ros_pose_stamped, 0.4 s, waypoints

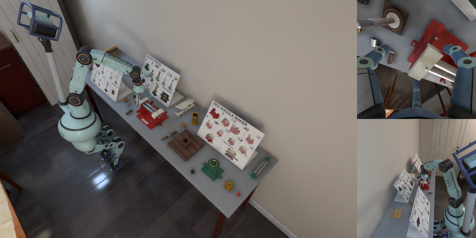R 331 -326 134, -2 -7 -100, 0 -100 7, 121, tips 0 -68 147, 59 34 147, -59 34 147. Base. Camera -338 -1483 1396, 44 48 -76, 72 -69 -2
pose: {position: {x: 0.3308, y: -0.3259, z: 0.1337}, orientation: {x: 0.999, y: -0.001, z: -0.008, w: 0.033}}
gripper: {position: 0.1208}
thumb: {thumb_x: 0.0000, thumb_y: -0.0682, thumb_z: 0.1467}
index: {index_x: 0.0593, index_y: 0.0344, index_z: 0.1467}
middle: {middle_x: -0.0592, middle_y: 0.0344, middle_z: 0.1466}
base: {forward: 0.0000, left: 0.0000, turn_left: 0.000}

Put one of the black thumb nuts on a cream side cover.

pose: {position: {x: 0.3342, y: -0.3142, z: 0.1925}, orientation: {x: 0.998, y: -0.006, z: 0.021, w: 0.051}}
gripper: {position: 0.1141}
thumb: {thumb_x: 0.0000, thumb_y: -0.0622, thumb_z: 0.1467}
index: {index_x: 0.0543, index_y: 0.0314, index_z: 0.1468}
middle: {middle_x: -0.0541, middle_y: 0.0314, middle_z: 0.1466}
base: {forward: 0.0000, left: -0.0001, turn_left: 0.000}
